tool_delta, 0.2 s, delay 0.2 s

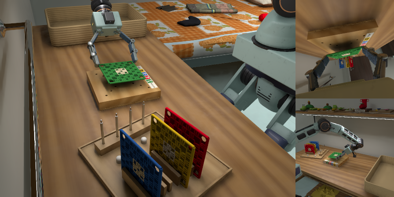R -94 381 761, 29 62 -73, 90 8 43, 123. Camera 459, 2 57 82, 100 -3 0

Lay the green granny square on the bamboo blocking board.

R513501500501494509490
